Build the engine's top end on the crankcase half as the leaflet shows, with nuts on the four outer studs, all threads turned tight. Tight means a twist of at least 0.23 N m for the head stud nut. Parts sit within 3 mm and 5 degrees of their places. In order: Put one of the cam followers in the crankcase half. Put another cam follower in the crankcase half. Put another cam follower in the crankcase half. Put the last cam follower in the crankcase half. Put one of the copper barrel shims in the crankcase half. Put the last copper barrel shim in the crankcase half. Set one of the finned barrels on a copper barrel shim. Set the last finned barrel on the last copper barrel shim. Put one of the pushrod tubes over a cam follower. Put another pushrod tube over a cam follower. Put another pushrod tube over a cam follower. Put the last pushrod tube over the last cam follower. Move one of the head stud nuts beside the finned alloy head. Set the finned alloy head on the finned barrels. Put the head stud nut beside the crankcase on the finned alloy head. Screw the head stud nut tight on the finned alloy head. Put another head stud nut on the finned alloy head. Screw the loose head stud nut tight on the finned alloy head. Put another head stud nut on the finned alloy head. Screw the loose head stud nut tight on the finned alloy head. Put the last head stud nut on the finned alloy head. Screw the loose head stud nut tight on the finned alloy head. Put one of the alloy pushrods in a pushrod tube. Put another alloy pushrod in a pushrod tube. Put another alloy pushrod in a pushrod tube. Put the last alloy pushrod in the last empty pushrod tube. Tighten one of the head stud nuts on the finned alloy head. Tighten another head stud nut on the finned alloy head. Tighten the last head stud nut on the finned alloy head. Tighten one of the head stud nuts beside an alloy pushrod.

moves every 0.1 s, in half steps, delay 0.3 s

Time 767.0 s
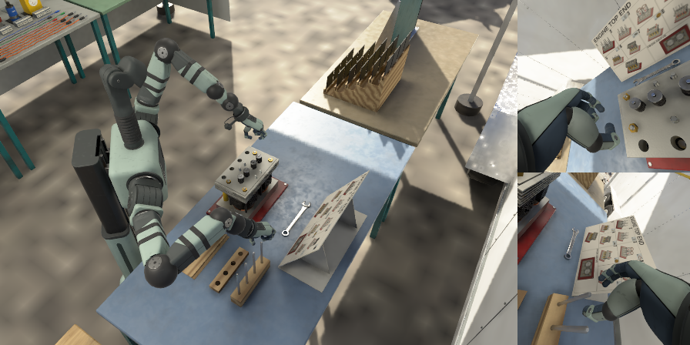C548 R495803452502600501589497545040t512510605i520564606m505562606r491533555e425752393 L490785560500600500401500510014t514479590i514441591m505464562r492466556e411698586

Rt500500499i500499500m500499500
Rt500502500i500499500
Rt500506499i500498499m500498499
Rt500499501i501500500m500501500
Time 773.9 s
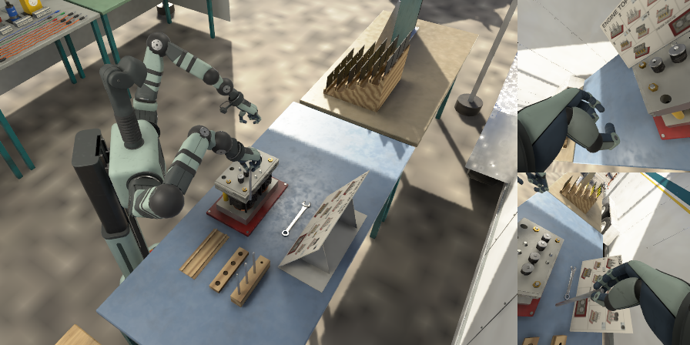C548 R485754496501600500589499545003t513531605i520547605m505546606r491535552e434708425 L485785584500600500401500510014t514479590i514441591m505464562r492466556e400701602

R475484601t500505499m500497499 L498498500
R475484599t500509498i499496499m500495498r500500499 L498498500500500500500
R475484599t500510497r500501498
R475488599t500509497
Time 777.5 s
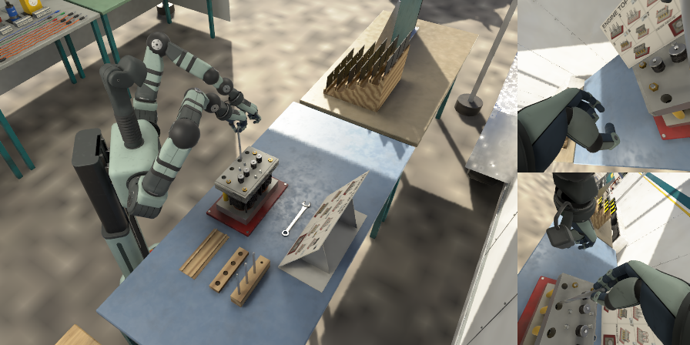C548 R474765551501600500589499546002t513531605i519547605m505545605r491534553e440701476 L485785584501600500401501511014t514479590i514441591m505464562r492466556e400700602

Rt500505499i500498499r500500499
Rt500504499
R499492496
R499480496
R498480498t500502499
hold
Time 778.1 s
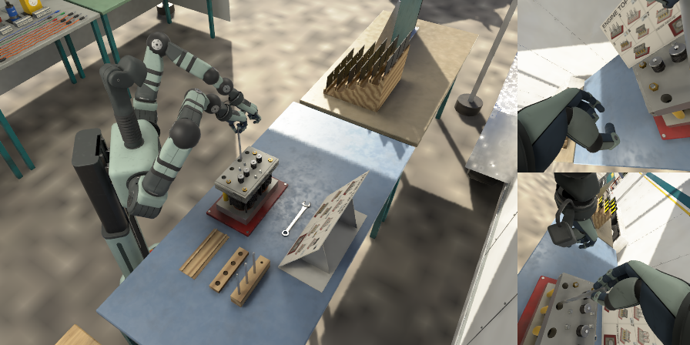C548 R474765551501600500589499546002t513532604i520547605m505545605r491534552e440701476 L485785584501600500401501511014t514479590i514441591m505464562r492466556e400700602

hold
Rt500504499
Rt500505499
R497498493i499497499r500501499
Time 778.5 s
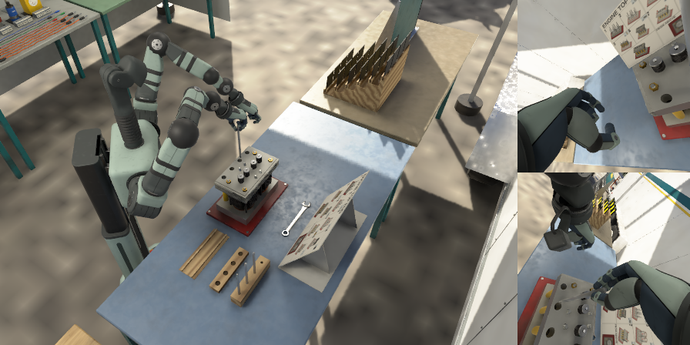C548 R474762551501600500589499546002t513531604i520547605m505545605r491534552e439700475 L485785584501600500401501511014t514479590i514441591m505464562r492466556e400700602

R494498489
R493498491t500504499
R495498495
Rt500503499i500498499
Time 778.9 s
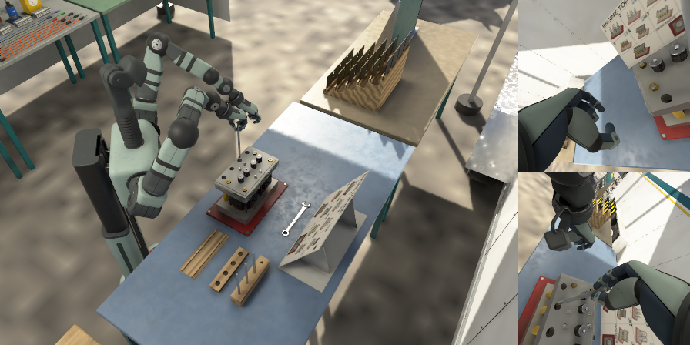C548 R474762551501600500589499546001t513532604i520547605m505546605r491535552e439700474 L485785584501600500401501511014t514479590i514441591m505464562r492466556e400700602

Rt500502499
Ri500499500
R499504496i500498500r500499501
R499514494t500504499i499497499
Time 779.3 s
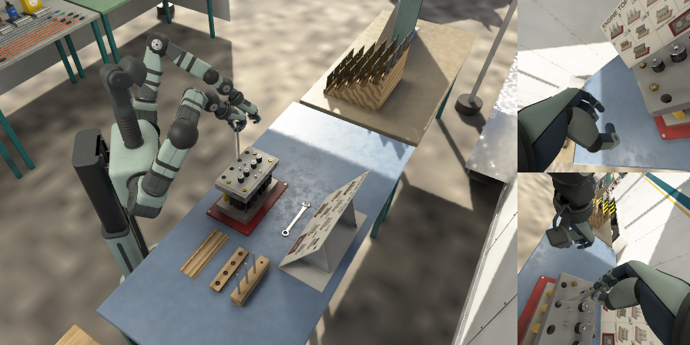C548 R473762550501600500589499546002t513532604i520547605m505546605r491535551e438700474 L485785584501600500401501511014t514479590i514441591m505464562r492466556e400700602

R499520494r500499500
R499520496r500500499
R499512496
R496504497i500499500m500498499r500501499
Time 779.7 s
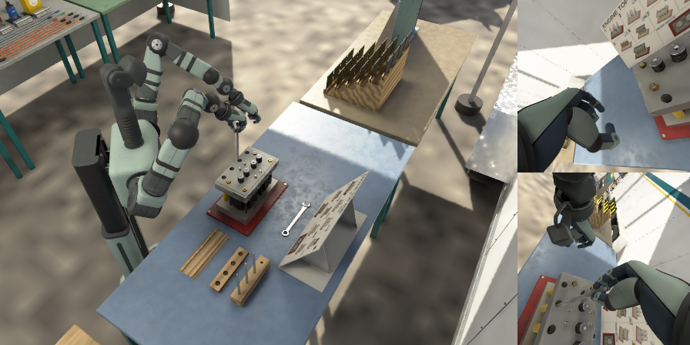C548 R473764550501600500589499546002t513532604i520546605m505546605r491534552e440701474 L485785584501600500401501511014t514479590i514441591m505464562r492466556e400700602

R496500497
hold
Rt500503499
R512504500499500504500t500502499r500500501
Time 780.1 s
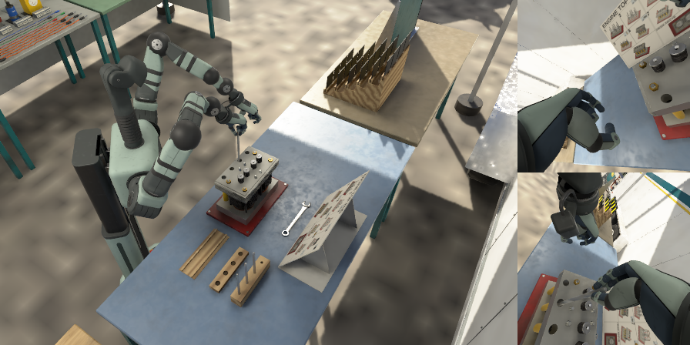C548 R473767550501600500589499546002t513532604i520547605m505546605r491535551e440701474 L485785584501600500401501511014t514479590i514441591m505464562r492466556e400700602

R528510505496500512500m500499500
R537512506495498515500
R539514507495500515500t500504499
R528516505496500512500i499498499m500498499
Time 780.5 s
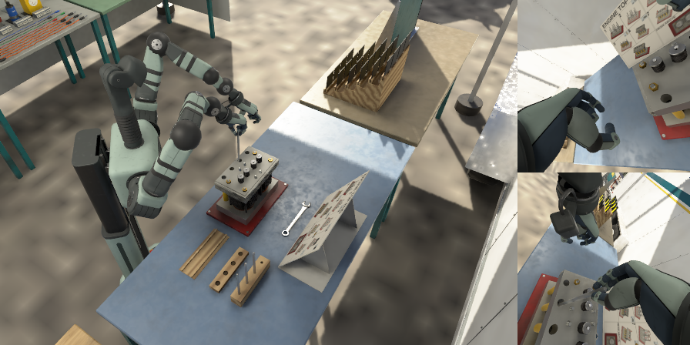C548 R475768550499600499589502546002t513532604i520547605m505545605r491535551e442703476 L485785584501600500401501511014t514479590i514441591m505464562r492466556e400700602

R510516502499500506500
R496516497
R491518494r500500499
R489516494501500496500
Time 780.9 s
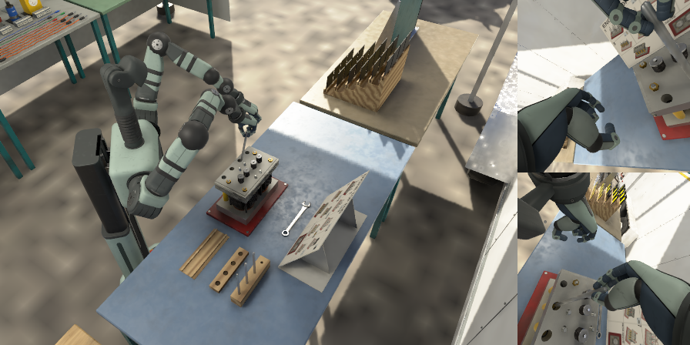C548 R482771552488599496588513546002t513532604i520547605m505546605r491535552e446706479 L485785584501600500401501511014t514479590i514441591m505464562r492466556e400700602

R487514494503500492500
R488510496503500494500
hold
hold
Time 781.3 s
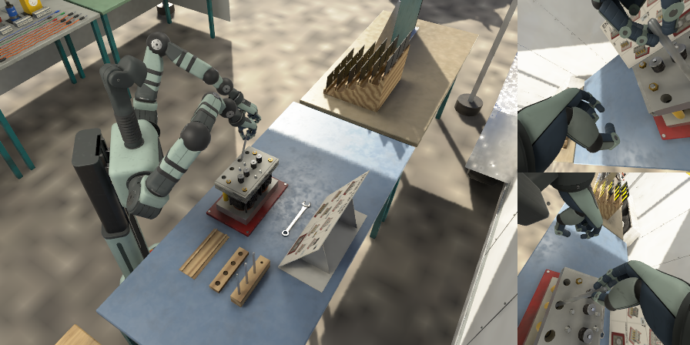C548 R480775551490599496588511546002t513532604i520547605m505545605r491535551e447707478 L485785584501600500401501511014t514479590i514441591m505464562r492466556e400700602

hold
R485504495502500490500
R471510491503500480500
R463516490506500479500
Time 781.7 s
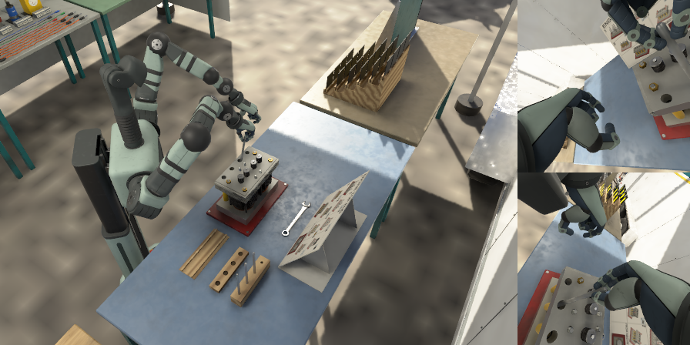C548 R480776551491600497588509546002t513532604i520547605m505545605r491535551e447707478 L485785584501600500401501511014t514479590i514441591m505464562r492466556e400700602

R465524490506500479500e494500509
R479542494502500486500
R492560499
R498566498
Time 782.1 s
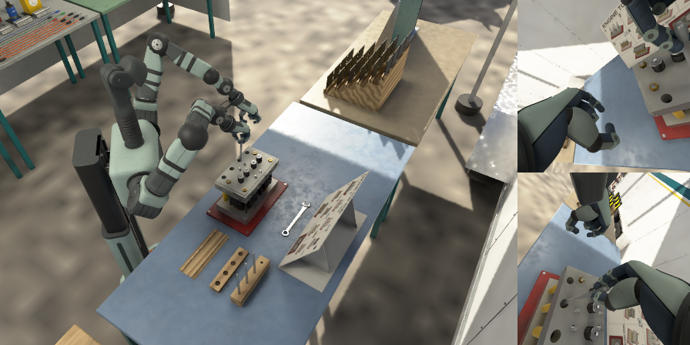C548 R474779550505600500589496546002t513532604i520547605m505545605r491535551e444705478 L485785584501600500401501511014t514479590i514441591m505464562r492466556e400701602

R499564496
R497554495
R497544495
R498532498
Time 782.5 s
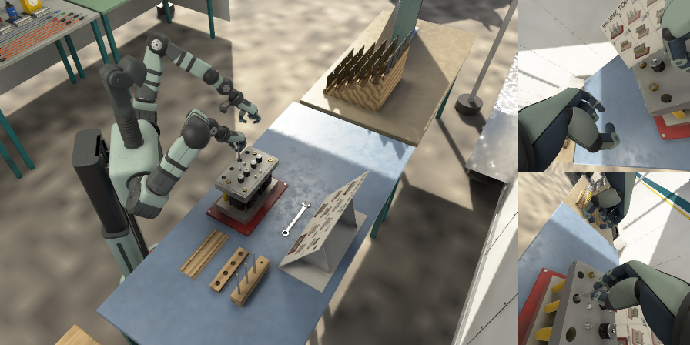C548 R473793550509600500588492546002t513532604i520547605m505545605r491535551e448710484 L485785584501600500401501511014t514479590i514441591m505464562r492466556e400701602

R498522498
R498512498
hold
hold
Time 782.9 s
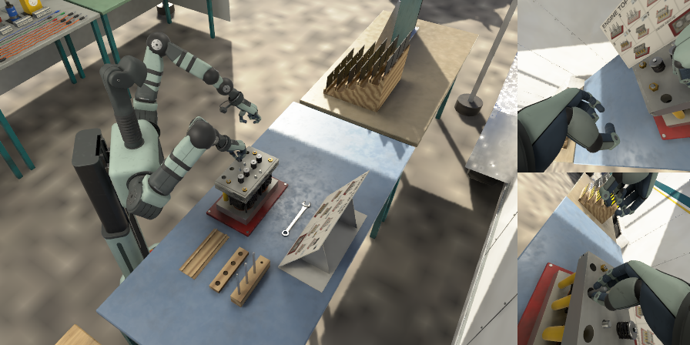C548 R473802550509600500588492546002t513532604i520547605m505545605r491535551e450714487 L485785584501600500401501511014t514479590i514441591m505464562r492466556e400701602

hold
Rt500503499
Rt500501500i500499500m500499500
Rt500499500i500501500m500501500
hold
Rt500499500i500501500m500502500
Rt500499500i500501500
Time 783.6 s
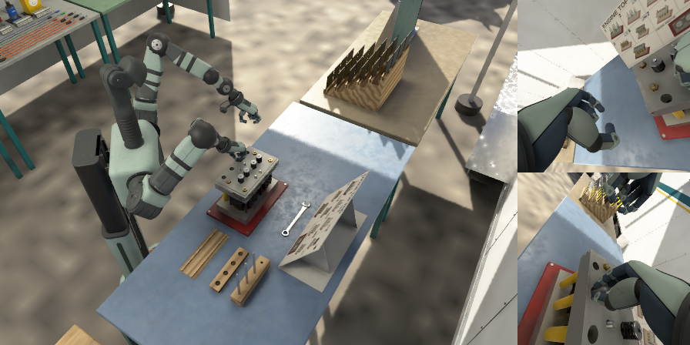C548 R473803550509600500588492546003t513531604i520548605m505546605r491535551e450714488 L485785584501600500401501511014t514479590i514441591m505464562r492466556e400701602

Rt500496500i500503500m500504500
Rt500492500i500507500m500508500r500500501
Rt500491500i500506500r500499503
Rt500492500i500503500r500499504
R498496498t500494500m500501500
R498482498t500495501r500500502
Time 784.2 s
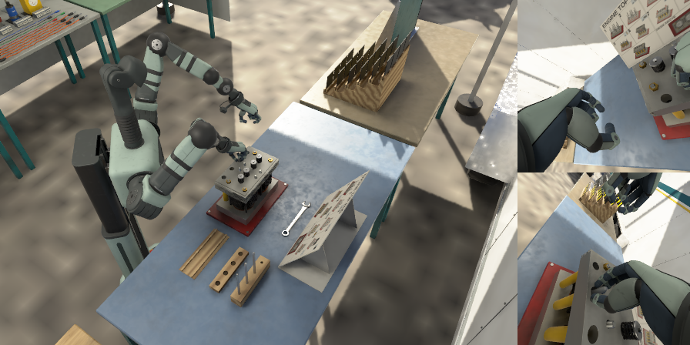C548 R473803550509600500588492546015t513526604i520554605m505553605r492535552e450714488 L485785584501600500401501511014t514479590i514441591m505464562r492466556e400701602

R498468498t500500501
R498464498t500503500
R498466498t500504500
R498478498t500503500
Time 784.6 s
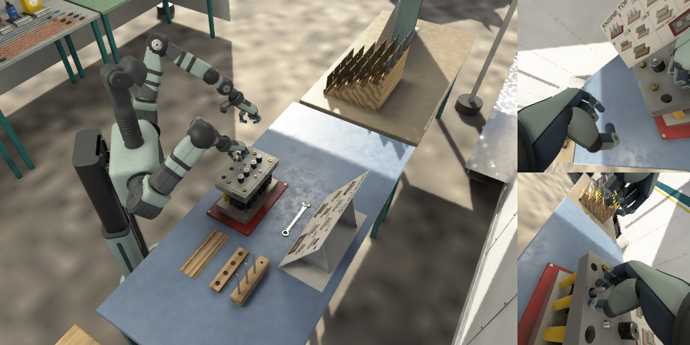C548 R473799550509600500588492546021t512520604i520554605m505554605r492534555e449712486 L485785584501600500401501511014t514479590i514441591m505464562r492466556e400701602

hold
hold
hold
R499480492t500497500i500503500m500503500e502496486
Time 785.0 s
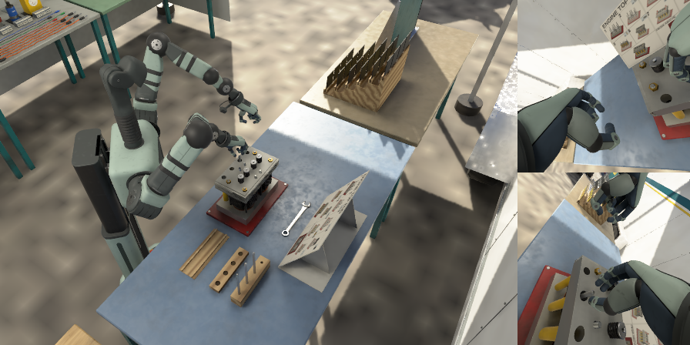C548 R473795550509600500588492546017t513524605i520554605m505554605r492534555e447710484 L485785584501600500401501511014t514479590i514441591m505464562r492466556e400701602

R501462482500496500500e501488468
R507470448500488500500i500503500m500503500e512488431
R510488415500482500500e524498392
R513496397500478502500
R515496395500476502500
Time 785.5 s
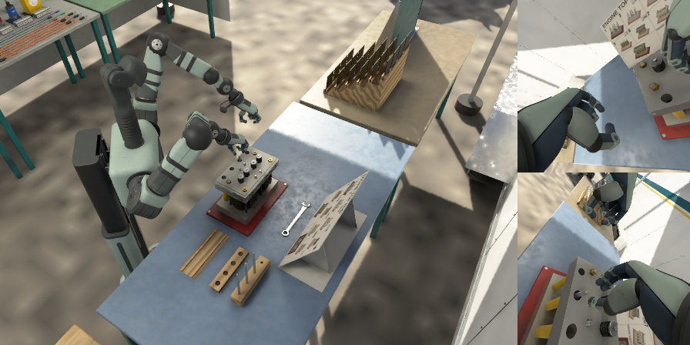C548 R474790545509600500586492550022t513522605i520557605m505557605r492534555e448708476 L485785585501600500401501511014t514479590i514441591m505464562r492466556e400700602

R515496395500476502500
R513496397500476502500
R513496397500474502500
R513496395500474502500e468570363
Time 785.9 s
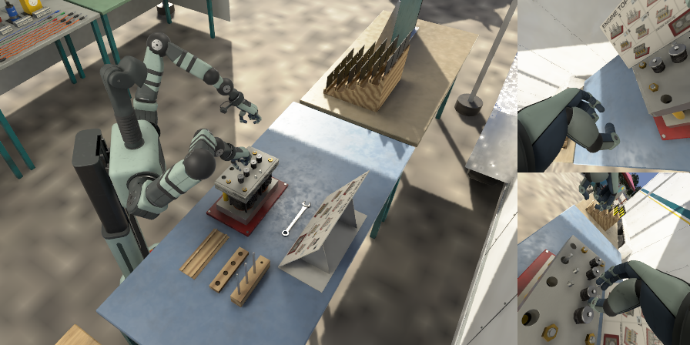C548 R477789522507600502576493564024t513521605i520558605m505558605r492534555e451711445 L485785584501600500401501511014t514479590i514441591m505464562r492466556e400701602

R513498395500476502500e458576377
R513498395498476502500e450576396
R515496397498476502500
R515496397498476502500
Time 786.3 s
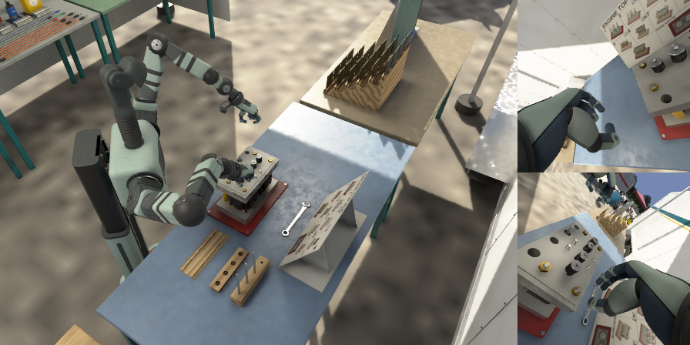C548 R480789500505600504562494578024t513521605i520558605m505558605r492534555e444726414 L485785584501600500401501511014t514479590i514441591m505464562r492466556e400701602

R513498397498476502500
R513498399498476502500
R513498399498474500500
R515498399498474500500
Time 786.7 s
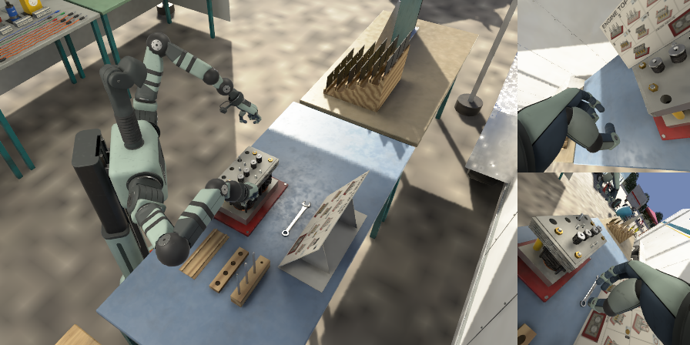C548 R484788477503600504547495588024t513521605i520558605m505558605r492534555e432741398 L485785584501600500401501511014t514479590i514441591m505464562r492466556e400701602

R515504399498474502500
R512514403496474501500
R509538420496472501500
R508560442496470501500
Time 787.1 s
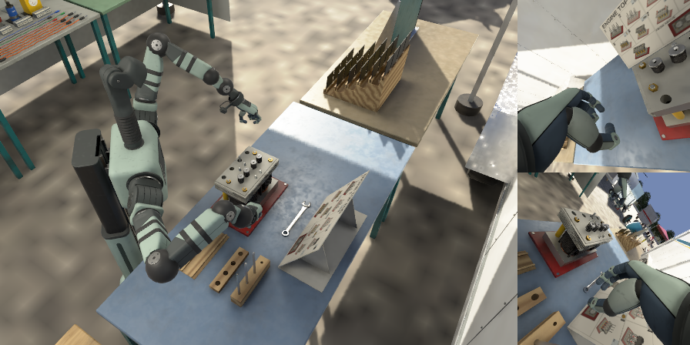C548 R487789454502600505528494596024t513521605i520558605m505558605r492534555e427748394 L485785584501600500401501511014t514479590i514441591m505464562r492466556e400701602

R503560468496476501500 L498500502
R500544488496486499500
R498522498498492500500
R496506501
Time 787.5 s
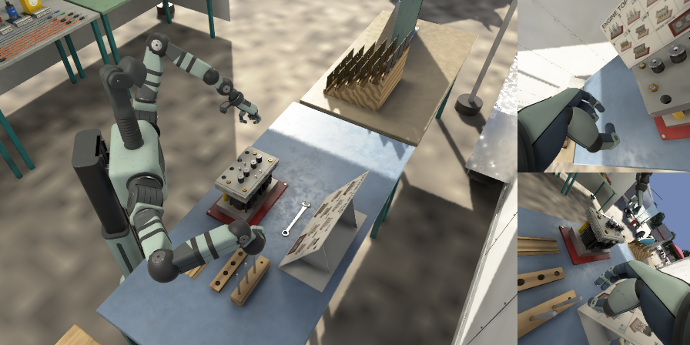C548 R489800441500600504508496600024t513521605i520558605m505558605r492534555e429748395 L485785584501600500401501511014t514479590i514441591m505464562r492466556e400701602

hold
hold
hold
hold
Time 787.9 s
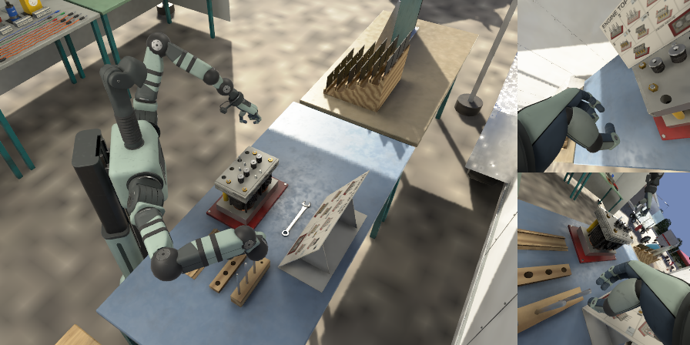C548 R489803440500600504505496600024t513521605i520558605m505558605r492534555e430748395 L485785584501600500401501511014t514479590i514441591m505464562r492466556e400701602

R497498504
R497498506
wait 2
R493512503
R489528506
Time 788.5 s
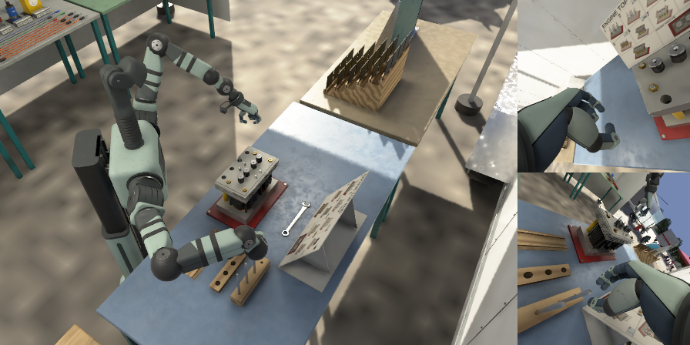C548 R489803441500600504505496600024t513521605i520558605m505558605r492534555e430748395 L485785584501600500401501511014t514479590i514441591m505464562r492466556e400701602

R489534504
R494528501498502498500
R498516502
R498504502500500500500
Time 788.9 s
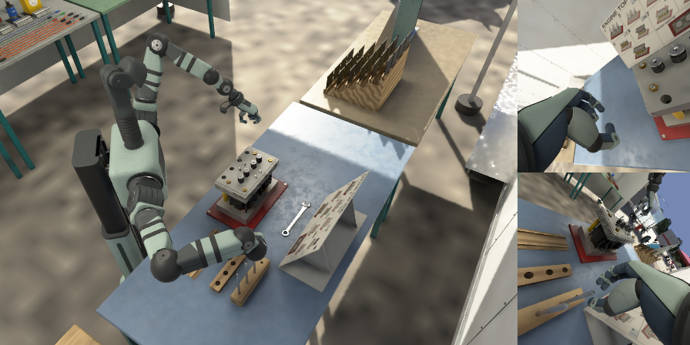C548 R488807442500600503505497600024t513521605i520558605m505558605r492534555e429750395 L485785584501600500401501511014t514479590i514441591m505464562r492466556e400701602

hold
Rt500503500i500499500m500498500
Rt500506500i500495500m500495500
Rt500506500
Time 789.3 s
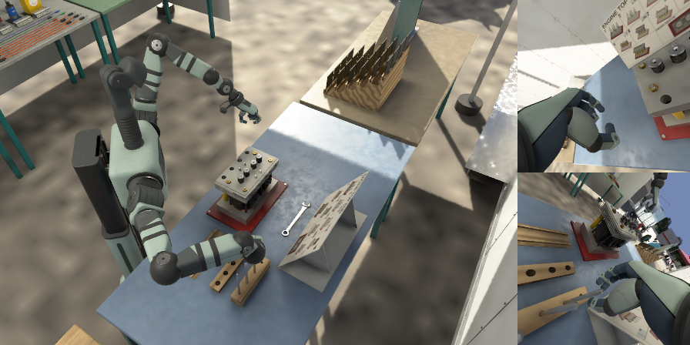C548 R488810442500600503505497600024t513521605i520558605m505558605r492534555e429751394 L485785584501600500401501511014t514479590i514441591m505464562r492466556e400701602

Rt500505500i500495500m500495500
Rt500505500i500495500m500495500
Rt500505500i500495500m500495500
Ri500495500m500495500
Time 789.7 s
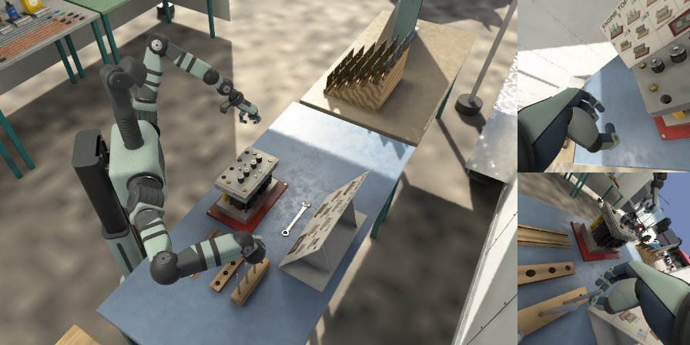C548 R488810442500600503505497600014t513527605i520553605m505553605r492534555e429751394 L485785584501600500401501511014t514479590i514441591m505464562r492466556e400701602

Rt500504498i500498499m500498499
Rt501510497i499496499m500496498r500500498
Rt501509497
R498496500i499497499r500500497
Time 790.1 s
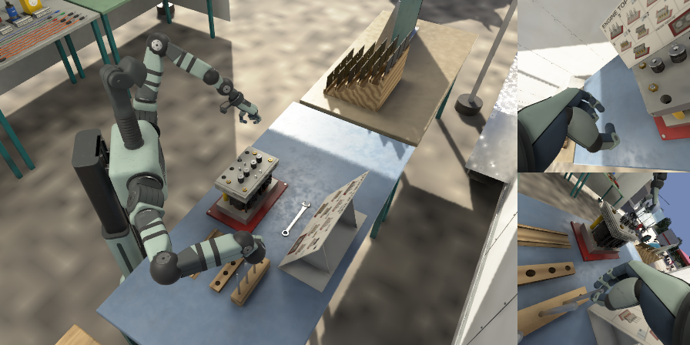C548 R488810442500600503505497600004t513531605i520548605m505548606r492534555e429751394 L485785584501600500401501511014t514479590i514441591m505464562r492466556e400701602

R498482502t500506498i499496498m500496498
R498466502r500500498
R496458501t500505498i500497499r500500498
R498458502t500506498r500500498
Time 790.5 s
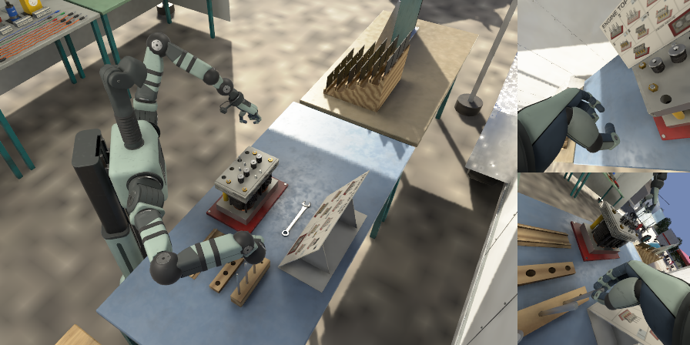C548 R488810441500600503505497600001t513533604i519547605m505548605r492534553e429751394 L485785584501600500401501511014t514479590i514441591m505464562r492466556e400701602

R498460502
R498466502t500507498r500501498
R498478502
hold
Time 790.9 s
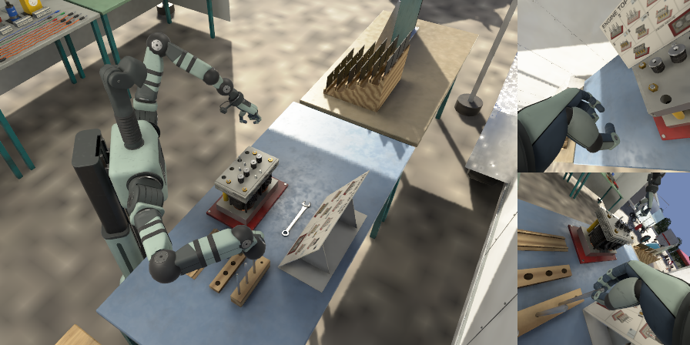C548 R488801441500600503505497600001t513533604i520547605m505548605r492534550e429748395 L485785584501600500401501511014t514479590i514441591m505464562r492466556e400701602

Rt500506498r500501498
hold
Rt499505498i499498499
Rm500497499
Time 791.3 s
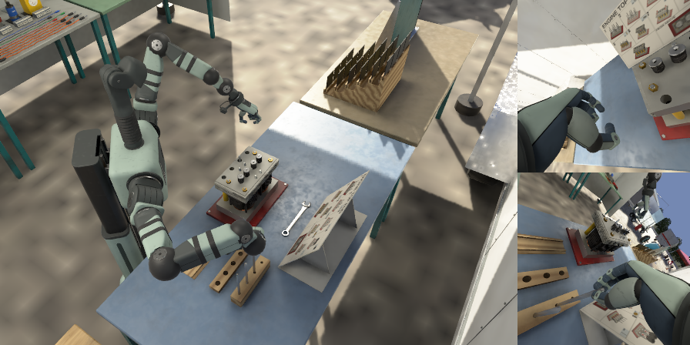C548 R488798441500600503505497600001t513533604i520546605m505548605r491535549e429747395 L485785584501600500401501511014t514479590i514441591m505464562r492466556e400701602

R497484506
R496460512t500506498r500500501
R491442531m499496498
R484436560m499495498r500501500
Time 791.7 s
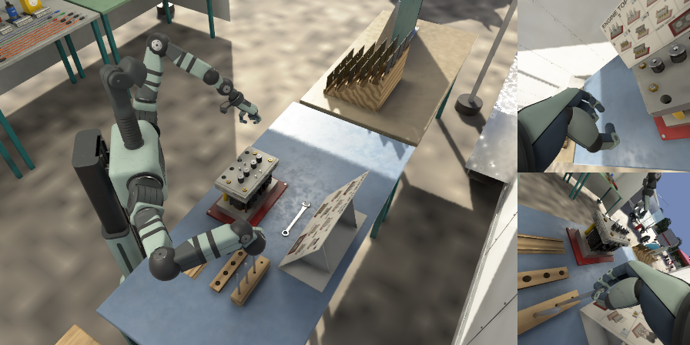C548 R488798441500600503505497600001t513533604i519547605m506548605r491536547e429746395 L485785584501600500401501511014t514479590i514441591m505464562r492466556e400701602

R479438580t500507498e512478512
R477444589i500497499
R479450592t501508497
R477450591
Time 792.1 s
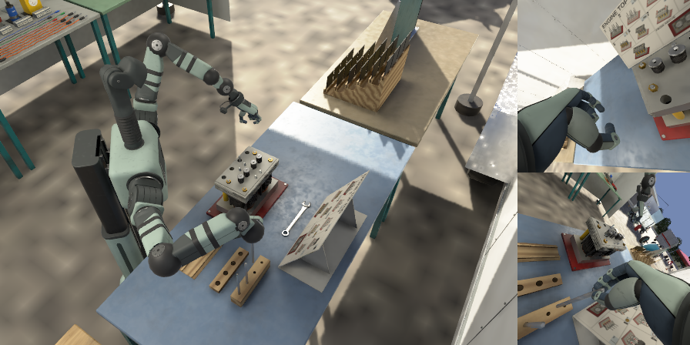C548 R486785451500600503505497600001t513533604i519547604m505547605r491536548e430741397 L485785584501600500401501511014t514479590i514441591m505464562r492466556e400701602

R477450591i499497499m500495498
R477448591502498500500t500508497m500494497
R477448591i499496499
R477450591
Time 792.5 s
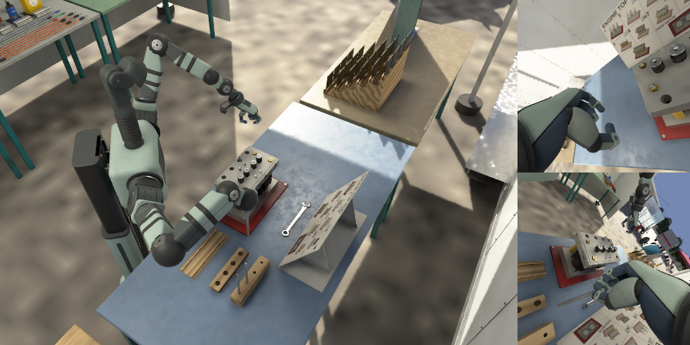C548 R481774470500600502505498600000t513534604i520546604m505548605r491537547e434733402 L485785584501600500401501511014t514479590i514441591m505464562r492466556e401701602

R477450591t499507498i499497499m500495498
R477450591t499504498i500498499m500496498
R477450591t499504499e527462559
R477452591i500499500r500499500
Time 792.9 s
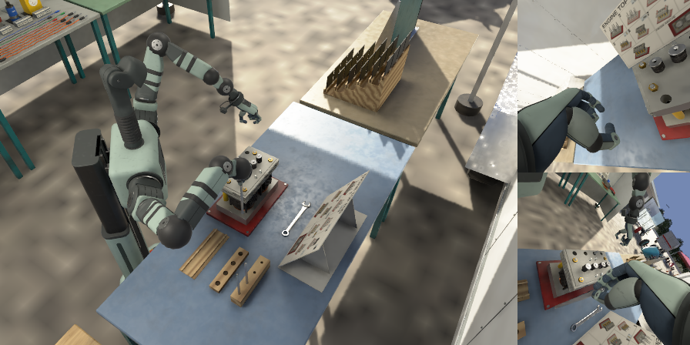C548 R476763490500600502504498600000t513534604i520546605m505547605r491537547e439723412 L485785584501600500401501511014t514479590i514441591m505464562r492466556e400701602

R477452591m500497499
R477450589t499506498
R477460591
R476478595502498500500t499504498
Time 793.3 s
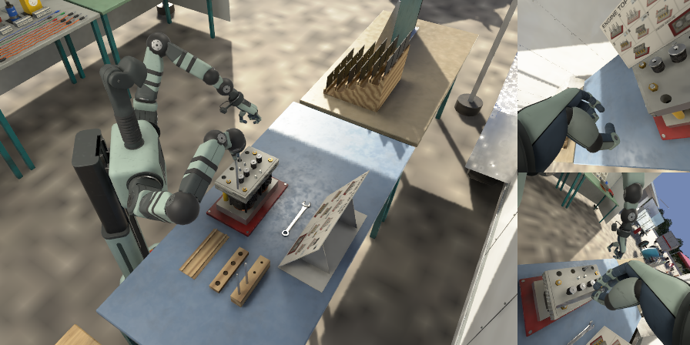C548 R472753511500600502505498600001t513533604i520546605m505547605r491536547e443714426 L485785584501600500401501511014t514479590i514441591m505464562r492466556e400701602

R478512584t499503499r500500501
R484552560500500500500e533512544
R490568535t499504499m500496498
R494560511t500505498
